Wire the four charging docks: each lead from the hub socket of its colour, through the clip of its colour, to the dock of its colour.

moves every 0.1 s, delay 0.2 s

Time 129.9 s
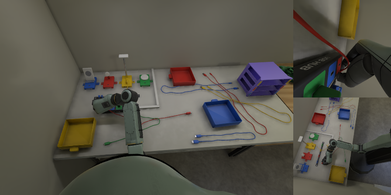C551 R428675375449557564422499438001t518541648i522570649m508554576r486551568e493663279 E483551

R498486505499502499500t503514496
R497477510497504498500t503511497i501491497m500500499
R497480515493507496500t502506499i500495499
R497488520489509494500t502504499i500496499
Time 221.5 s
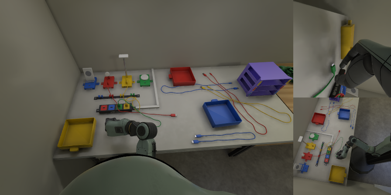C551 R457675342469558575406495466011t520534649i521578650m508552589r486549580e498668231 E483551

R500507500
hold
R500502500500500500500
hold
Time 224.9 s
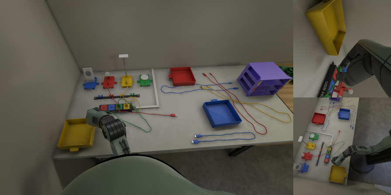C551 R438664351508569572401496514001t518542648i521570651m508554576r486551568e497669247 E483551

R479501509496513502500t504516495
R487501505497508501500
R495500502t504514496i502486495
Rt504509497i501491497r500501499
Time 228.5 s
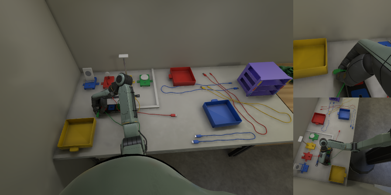C551 R429675361479584449408500538001t518542649i522569651m508554576r486552567e487652300 E483551

R508480487517501492500t503512497i502487496
R516482482517501492500t502514496i502485495
R522484479516501493500t503516495i503484494
R527487480515502492500t503518494i503482493
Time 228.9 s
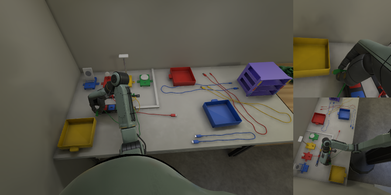C551 R433667357487595471408500540001t518541649i522569651m508554576r486552567e487657292 E483551

R531490483515505491500
R532493486515507490500i502483494
R533496488515508490500
R534497490515508490500
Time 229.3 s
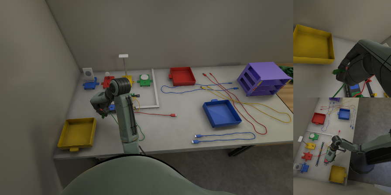C551 R446661350498600496411500545001t518541649i522568651m508554576r486552567e491663279 E483551

R534497491515508490500
R535498492514508490500
R538498493512507491500
R543499497509504493500
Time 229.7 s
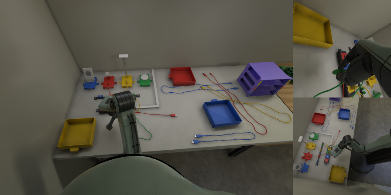C551 R461659346513597519417500556000t518542649i522569651m508554576r486552567e494667265 E483551

R547501502505502496500
R550501505503501497500
R550501506502500497500
R546501512502497497500
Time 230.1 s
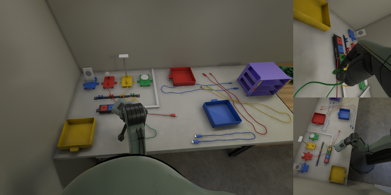C551 R481659346522593530421499561000t518542649i522569651m508554576r486552567e499668257 E483551

R542501521502494497500
R538502531502490498500
R533502538502488498500t502516495i502484494
R524501542500486499500t503517495i503482494
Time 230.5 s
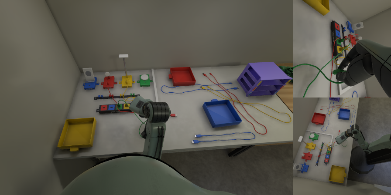C551 R502659354523591535417500555000t518542649i522569651m508554576r486552567e504667266 E483551

R513501544499485500500
R503501546498485500500
R495500547496485500500
R491500546496486501500
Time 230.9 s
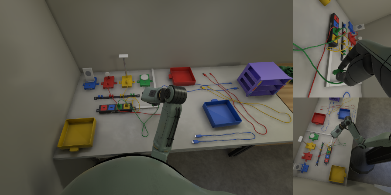C551 R510660373515591539406500535001t518541649i522568651m508554575r486552567e512660285 E483551

R490501544496487502500
R488502541496488502500
R484504539497491502500
R481505537496494503500
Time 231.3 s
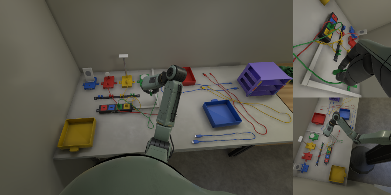C551 R506661393505594534401500514001t518541649i522568651m508554575r486552567e515648305 E483551

R481505534496495503500
R481505531497496503500
R482506529497497503500
R484505527497497503500
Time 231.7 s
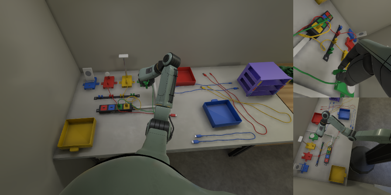C551 R498663409497596528400496504001t519541649i522568651m508554575r486552567e514635319 E483551

R486504524497498502500
R491503513499499501500
R496501503
Rt502516495i502484494
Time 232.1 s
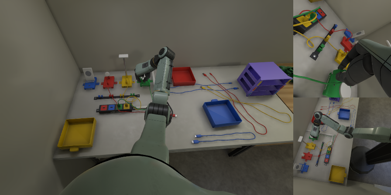C551 R492665420493597522400493500001t519541649i522568651m508554575r486552567e513624328 E483551

R499500500t502512497i501489496
Rt502510498i501491497
Rm500500501r500499501
Rt501511497
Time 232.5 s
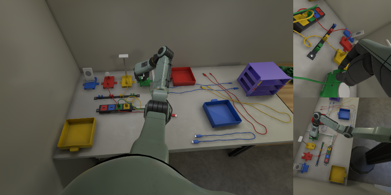C551 R491665420492597523400492500002t519540649i522568651m508554576r486552567e512624328 E483551

R500500499501501501500t501510497
R502500500504502502500i501492498m500500502r500500501
R505501500508503503500t501509498i501493498r500499502
R507502500512504504500t501508498m500499503
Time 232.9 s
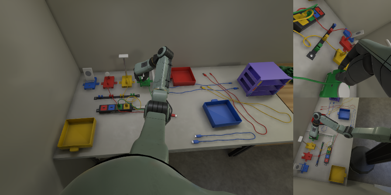C551 R491665420492597524400491501002t519540649i522568651m508554576r486551568e513627327 E483551

R508502499515505506500r500499502
R508502499516506506500m500499502r500500502
R507503500516506506500m500500502r500500502
R508503500516505506500t501509498i501491498m500500501r500500501
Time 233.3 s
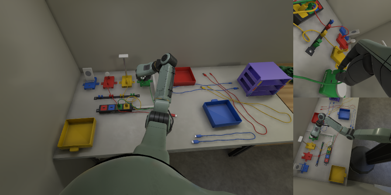C551 R494666421487589543402483505001t519540649i522568651m508553580r486550570e515639316 E483551

R508503500515505506500i501492498
R507503500513505505500
R505504500511504504500t501510497i501490497m500500499r500500499
R502505500506502502500t501508498i501492498
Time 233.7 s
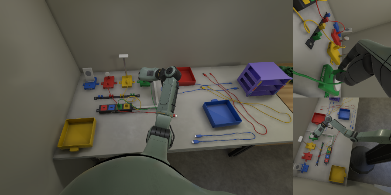C551 R497666422484576563404473508001t519540650i522569651m508553581r486550572e515648305 E483551

R500505500m499500500r500499500
R500504500m500500501r500500501
R500502500500500500500m500500502
R500501500r500500501
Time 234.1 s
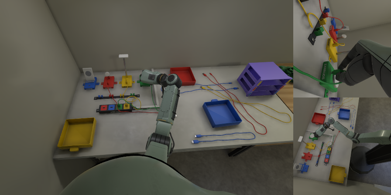C551 R498668422484570569405470509001t519540650i522569652m508553580r486550571e515650302 E483551

hold
hold
hold
R500501500
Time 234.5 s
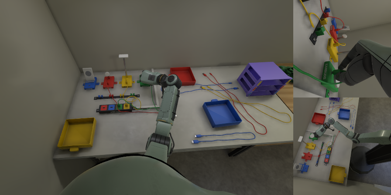C551 R498668422484570570405470509001t519540650i522569652m508553582r486550572e515650302 E483551

R500502500
R501502500
hold
R501501499
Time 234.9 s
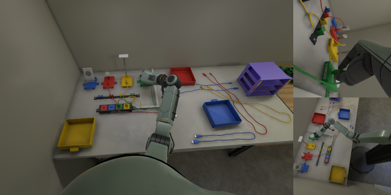C551 R498669422484570570405470509001t519540649i522569652m508553582r486550572e515650302 E483551

R501501499
R502501499
Rt501509498i501491497
R501502500t501508498i501492497
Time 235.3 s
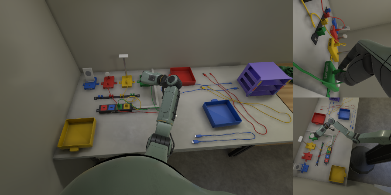C551 R499669421484570570405470509001t519540649i522569652m508553582r486550572e515650302 E483551

R500501500499500500500
R499500502494500499500
R498499505488499498500
R498499507485495497500
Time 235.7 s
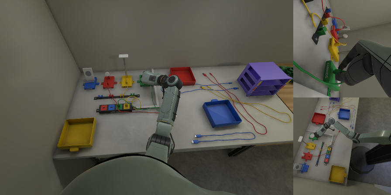C551 R499669421484571568405470509001t518541649i521569651m508553582r486550572e515649303 E483551

R498500507485491496500
R498500506485492497500
R498499506485497497500
R498499505485501499500
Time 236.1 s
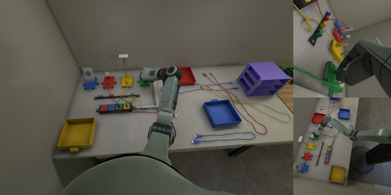C551 R498669423483585550403477507001t518541649i521569651m508553582r486550572e517637317 E483551

R499500504486502501500
R500500503489500501500
R499500502492496500500
R499500502493495500500
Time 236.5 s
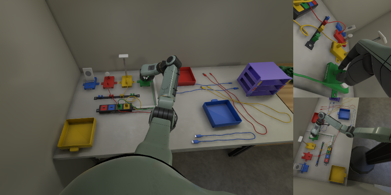C551 R498669424484594530403479511001t517540649i521568651m508553582r486550572e518625326 E483551

R500500502494495501500
R500501501495496501500
R499501500497500500500
R499500500499503500500
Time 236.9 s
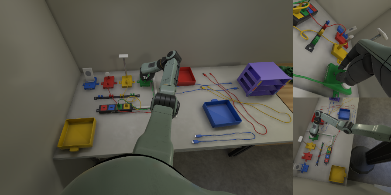C551 R498669425481596519402479506001t517540649i521568651m508553582r486550572e520611334 E483551

hold
R500501500
hold
hold
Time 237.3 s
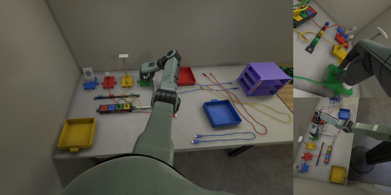C551 R498669425481597518403479509001t518540649i521568651m508553582r486550572e520613334 E483551

hold
hold
Rt502510498i501491498m500500499
Rt502511497i501490497m500500498r500500499
Rt502512497i502489497m500500497r500501498
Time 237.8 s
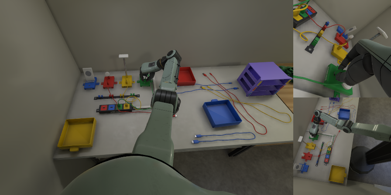C551 R498669425481597518403479509001t518540649i521568651m508553582r486550572e520613334 E483551

Ri502488496m500501497r500501497
Rm500501497r500501497
Rm500501497
Rr500501498
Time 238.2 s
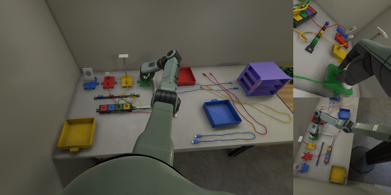C551 R498669425481597518403479509001t518541649i522568651m508553579r486551570e520613334 E483551

hold
hold
hold
hold
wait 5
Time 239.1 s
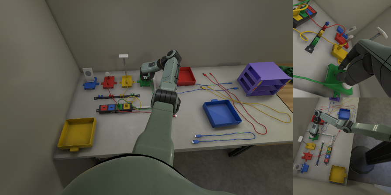C551 R498669425481597518403479509002t518540650i522568651m508554576r486552568e520613334 E483551

hold
hold
hold
hold
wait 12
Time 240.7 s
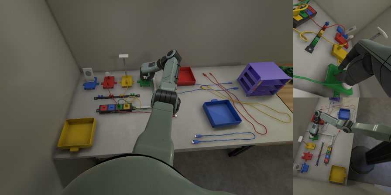C551 R498669425481597518403479509002t518540650i522568651m508554576r486552568e520613333 E483551

hold
hold
hold
hold
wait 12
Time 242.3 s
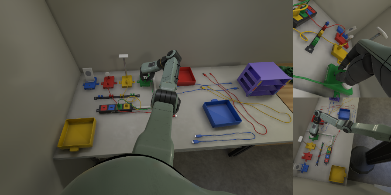C551 R498669425481597518403479509002t518540650i522568651m508554576r486552568e520613333 E483551

hold
hold
hold
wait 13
Rt502510497i501491497
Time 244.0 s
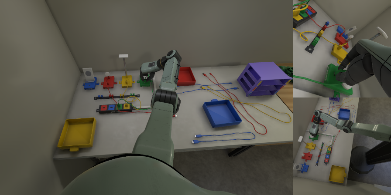C551 R498669425481597518403479509002t518540650i522568651m508554576r486552568e520613333 E483551

Rt502509498i501493498m500499502r500499502
Rm500499503r500499503
Rm500499504r500499504
Rm500500503r500499503
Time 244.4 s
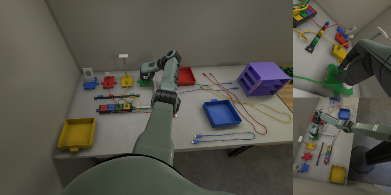C551 R498669425481597518403479509002t518540650i522568651m508554577r486551569e520613333 E483551

hold
hold
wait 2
Rm500499501r500500501
hold
